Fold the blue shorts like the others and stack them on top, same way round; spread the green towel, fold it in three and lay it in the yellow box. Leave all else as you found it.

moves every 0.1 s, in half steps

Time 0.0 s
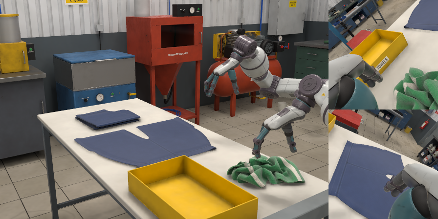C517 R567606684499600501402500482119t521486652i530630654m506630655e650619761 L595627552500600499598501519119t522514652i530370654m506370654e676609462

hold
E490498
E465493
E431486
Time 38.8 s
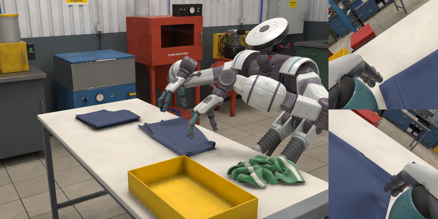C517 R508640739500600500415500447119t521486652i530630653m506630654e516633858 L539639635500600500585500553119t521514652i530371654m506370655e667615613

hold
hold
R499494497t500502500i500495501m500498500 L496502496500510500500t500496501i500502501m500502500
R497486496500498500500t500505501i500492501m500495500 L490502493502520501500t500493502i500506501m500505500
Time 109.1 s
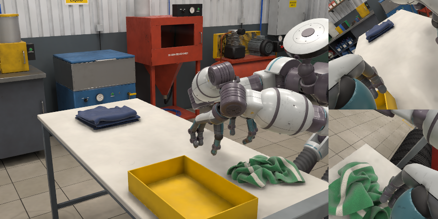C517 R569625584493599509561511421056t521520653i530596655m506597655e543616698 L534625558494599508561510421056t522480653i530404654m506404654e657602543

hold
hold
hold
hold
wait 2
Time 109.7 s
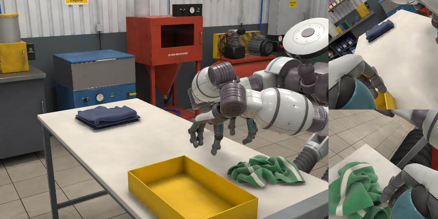C517 R569625584493599509561511421056t521520653i530596655m506597655e543616698 L534625558494599508561510421056t522480653i530404654m506404654e657602543

R512502508t500502500i500498500m500497500 L513500506500506500500t500498500i500502500m500502500
R524504518499502499500t500505500i500495500m500495500 L528500514499512499500t500495500i500504500m500505500
R533506526497504497500t500501500i500499500m500499500 L539502519496516499500i500504500
R538506529496504496500t500507499i500496499m500498499 L544502523496518499500t500496500i500504500m500505500
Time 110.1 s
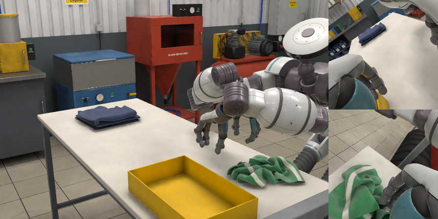C517 R574626588494600507559509420050t521523653i530593655m506593655e542618701 L541625561495600507554508416047t522476653i530408654m506408654e660603542

R543510533496502496500t500500501i500499500m500498500 L549506523497522497500t500497500i500504500m500504500
R543516533496504496500t500501500m500499500 L549508523497524497500t500497500i500504500e522502490
R543520533496504496500t501510498i500493499m500495499 L548512524497526497500t500495500e518500492
R543522533496504496500t500501500i500499500m500499500 L547512523497528497500t500501500i500500501e514502494
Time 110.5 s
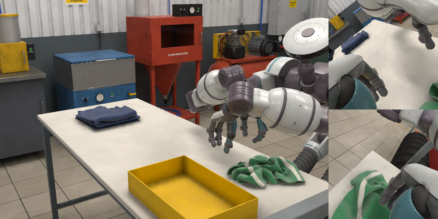C517 R584629595496600504557505418039t522529652i530588654m506590654e541623708 L551627565497600504538505408039t522472653i530412654m506412654e665604539

R540524530496504496500 L544516520497530497500t500499500i500501500m500501500
R534526525495504493500 L535518518496530496500t500501500m500500501
R527528521495504493500m500501500e499526531 L526520513496528496500i500501500m500500501
R524530518496504496500 L520520510497524497500m500499500
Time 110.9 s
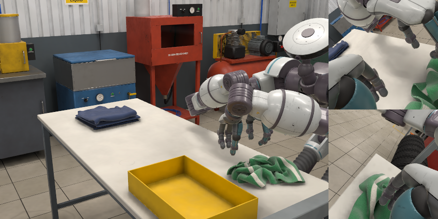C517 R591635600500600500555500416045t521525653i530591654m506591654e540630714 L558631569499600502519502402040t522472653i530412655m506412655e666605539

R519534517496502496500 L516524509499520499500m500500499
R518534513496502496500 L515526508499518499500
R515534510 L510528506499516499500
R509532508497502497500 L507526504499514499500
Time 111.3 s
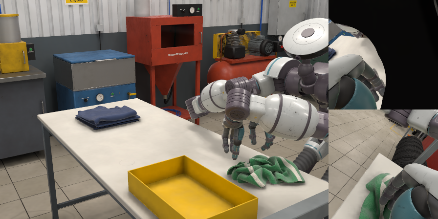C517 R594642602502600497554497416045t521525653i530591654m506591654e541635719 L561637570499600501506501400040t522472653i530412655m506412654e665608539

R505530507 L504524501499512499500
R504526504497500497500 L501520501499510499500
R504514501 Le496494502
hold
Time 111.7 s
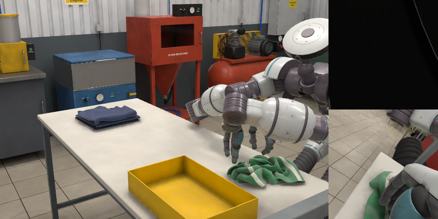C517 R595646603503600496553495416045t521525653i530591654m506591654e542640722 L561640570500600500500500400040t522472653i530412655m506412654e664609540

L501498499
R500500500
hold
hold
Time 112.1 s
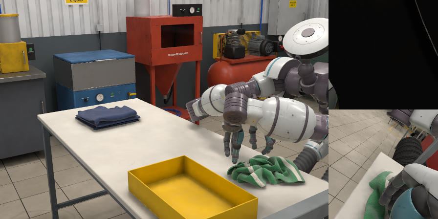C517 R595646603503600496553495416045t521525653i530591654m506591654e542640722 L561640570500600500501500400040t522472653i530412655m506412654e664609540

hold
R499500501
hold
R499500499
hold
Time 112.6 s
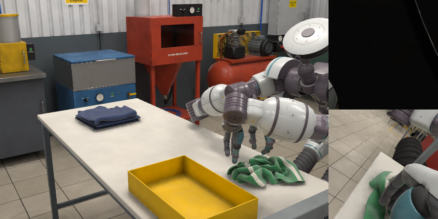C517 R595646603503600496553495416045t521525653i530591654m506591654e542640722 L561640570500600500501500400040t522472653i530412655m506412654e664609540

hold
Re495484506
Re485460514
Re481444518
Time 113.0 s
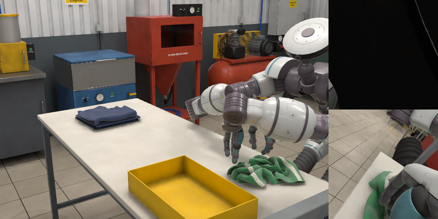C517 R595646603503600496553495416045t521525653i530591654m506591654e541636723 L561640570500600500501500400040t522472653i530412655m506412654e664609540

Re481440521
Re484438518
Re485438516
Re488438513
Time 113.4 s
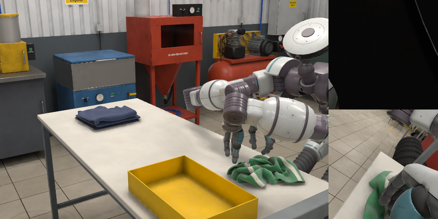C517 R595646603503600496554495416045t521525653i530591654m506591654e537623727 L561640570500600500501500400040t522472653i530412655m506412654e664609540

R499500501e492452512
Re496476507
hold
hold
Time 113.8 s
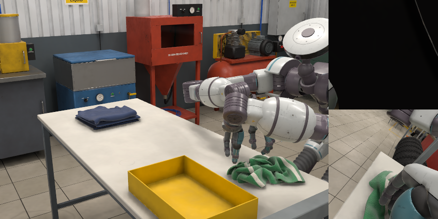C517 R595646603503600496554495416045t521525653i530591654m506591654e536616728 L562640570500600500501500400040t522472653i530412655m506412654e664609540

hold
hold
R500504500 L500504500
R500508500 L500510500501498499500
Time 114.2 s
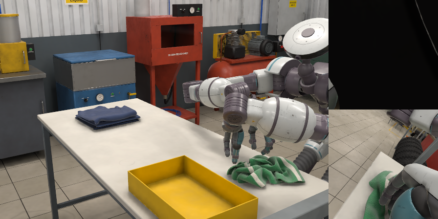C517 R595647603503600495554495416045t521525653i530591654m506591654e536617728 L561640570500600500501500400040t522472653i530412655m506412654e664609540

R500514500 L500518500503496500500
R500518500 L500524500503494500500
R500522500 L500530500503492500500
R500524500 L500534500504490501500
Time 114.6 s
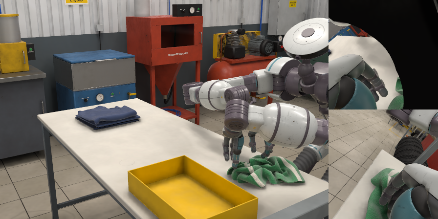C517 R595651603503600495553495416045t521525653i530591654m506591654e536619729 L561646570500600502506502400040t522472653i530412655m506412654e666612539

R500526500 L501536499504490501500
R500526500 L500534497503490500500
R500524500 L500530500503492500500
R500520500 L500526500501494501500e514508496
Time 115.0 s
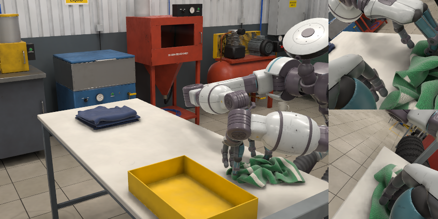C517 R595656603503600496554495416045t521525653i530591654m506591654e537622729 L561653570500600504512504401040t522472653i530412655m506412654e669616539

R501514501 L500520500501496501500
R501510501 L500514500501496501500
R500508500
Lt501500501
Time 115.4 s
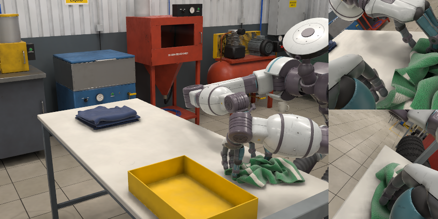C517 R595658603503600495554495416045t521525653i530591654m506591654e537623730 L561655570499600505514505401039t520471653i530412655m506412654e670617538

hold
Rm499501501
R501502499t500502500i500499500m500499500 Lt501499500i500502500m500501500
R501504496t500506500i500496500m500495500 L501498501t501496500i500506500m500504500
R501506496i500496500m500495500 L502494504499500499500t501495500
R502506494i500496500m500495500 Lt501496500i500506500m500504500
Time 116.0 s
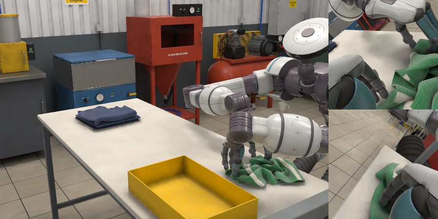C517 R595658603503600496553495416041t522526654i530588654m506587655e537623729 L562654571499600504514504401031t521467653i530417655m506415654e670617538

R504506496t500507499i500495500m500495500 L499498501497500500500t500496500i500506500m500504500
R502506494499500499500t500507499m500495500 L499502499t500496500i500506500m500504500
R504506493i500495500m500495500 L499502499499500499500t500496500i500506500m500504501
R502506494497500497500t500506500i500495500m500495500 L500502500499500499500t500496500i500506500m500504501
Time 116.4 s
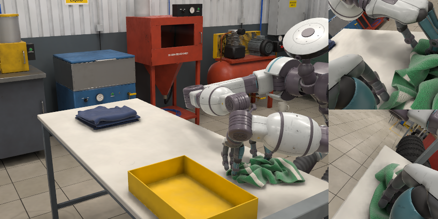C517 R595658602503600496554495416032t521530653i530583654m506582655e537623728 L562654571500600503514503401020t521463653i530424655m506420654e670616538

R504506496i500495500m500495500 Lt500496500i500506500m500505500
R503506497t500506500i500495500m500495500 Lt500495500i500507500m500506500
R502506494496500499500t500508500i500495500m500494500 L499502499497500500500t500495500i500507500m500506500
R502508494t500509499i500495500m500494500 Lt500495500i500507500m500506500
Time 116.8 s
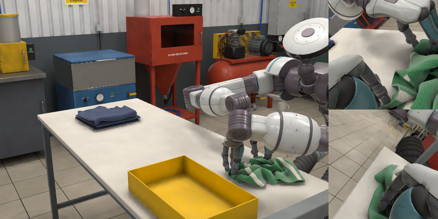C517 R596657601504600494553493416025t521531654i530576655m506576655e537624728 L562654571500600501514501401008t521458653i530431656m506426655e670616538

R501508496t500509499i500495500m500494500 Lt500495500i500508499m500506500
R502508494497500497500t500511499i500495500m500494500e500502503 L500504500t500495500m500506500
R502508494i500495500m500494499 Lt500494499m500506499
R502508494497500497500t500510499i500494500m500494499 L499506499499500499500m500506499
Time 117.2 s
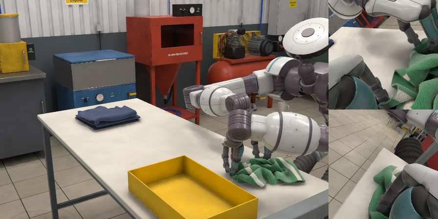C517 R596657600504600493553492416014t521535654i530571655m506569655e537624728 L562655571500600501514501401000t521455654i530435656m506434655e670616538

R503508497496500496500t500511499i500494500m500494500 L499504499t500496499m500503500
R503508497t500511499i500493500m500495500 Lt501486496i499511496m500503499
Rt501511499i500493499m500495500 Lt503476492i499518493m501505497
Rt501512498 Lt504468487i498523490m501508495
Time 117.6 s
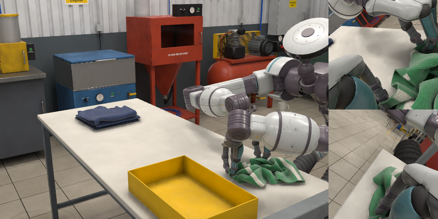C517 R597657600506600492553490416003t521540655i530564655m506564656e537625728 L561655571500600500514500401000t521454654i531436656m506437654e669616539

Rt500508498i500497499m500498499
Rt501519495i499490497m501494497
Rt503529490i499484493m501491495
Rt504537486i498479491m501488494
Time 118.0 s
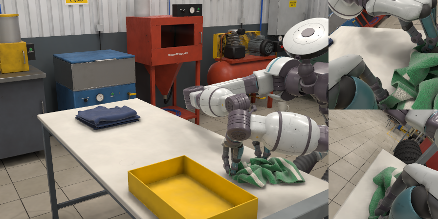C517 R597657600506599492553490416000t521542655i531562655m506562655e537625728 L561655571500600500514500401000t521453654i532437655m506437654e669616539

hold
hold
hold
R499500499 L499496499
R499494499501502501500 L499488499500498500500
